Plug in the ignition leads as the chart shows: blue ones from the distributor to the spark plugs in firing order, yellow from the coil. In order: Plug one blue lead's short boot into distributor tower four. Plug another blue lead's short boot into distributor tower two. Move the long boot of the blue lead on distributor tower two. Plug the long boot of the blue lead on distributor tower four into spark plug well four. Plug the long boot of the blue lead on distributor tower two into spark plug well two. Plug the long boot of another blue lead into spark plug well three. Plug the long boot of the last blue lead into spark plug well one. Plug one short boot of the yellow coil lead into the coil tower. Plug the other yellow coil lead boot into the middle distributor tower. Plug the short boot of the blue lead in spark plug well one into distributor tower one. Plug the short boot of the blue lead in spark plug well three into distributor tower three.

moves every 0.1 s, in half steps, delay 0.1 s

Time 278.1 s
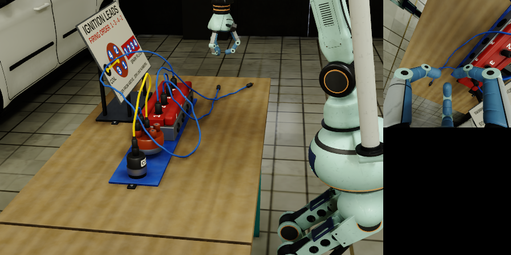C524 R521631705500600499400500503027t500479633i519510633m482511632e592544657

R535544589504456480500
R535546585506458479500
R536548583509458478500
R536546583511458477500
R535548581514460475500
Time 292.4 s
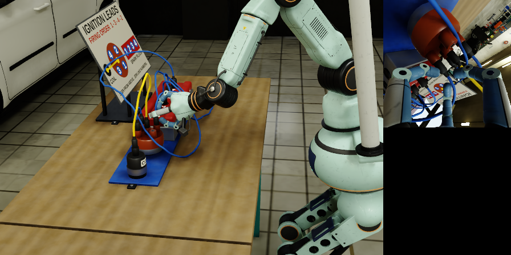C524 R466654622418542540451413492028t500476634i518510632m482511632e562560629

R541460484500504500500t500503499
R552450484497510497500
R560442490492520488500
R565436498487530478500
R566434511481530471500
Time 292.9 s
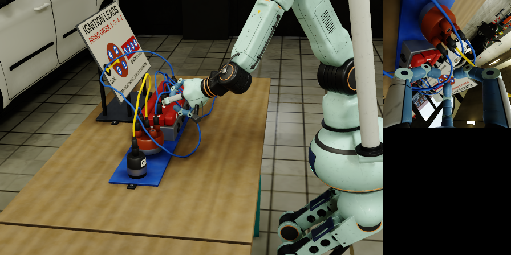C524 R479642620425548547446416500026t500479633i518510632m482511632e572553631

R569434526476526469500
R564440549472522467500
R555450572470518467500
R548462590469510464500
R540472600469504464500
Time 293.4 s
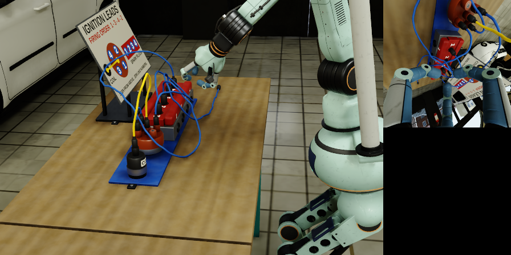C524 R497627632453577544427439530026t500479633i518510632m482511632e591544646

R531478605472498467500
R527482605475490471500
R523486608478482474500
R522490608482476476500
R520492607486468475500
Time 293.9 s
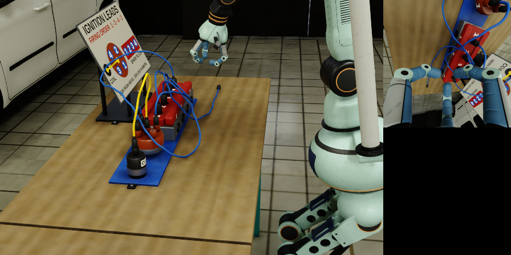C524 R506623661475595520411470534026t500479633i518510632m482511632e605541652

R519496604492462477500
R518502600495458481500
R518508595497456481500
R515514588500456483500
R513518585501454486500
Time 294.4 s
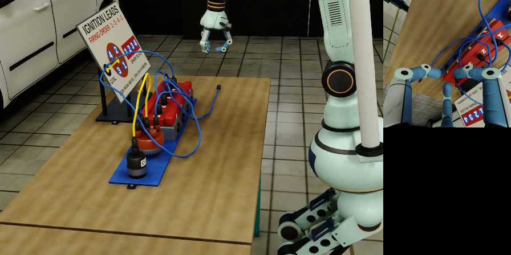C524 R511623688490599505401490500026t500479633i518510632m482511632e598542652

R512522582501454486500
R510526577504456484500
R508530572506456485500
R507532569508456486500
R506536567509456484500
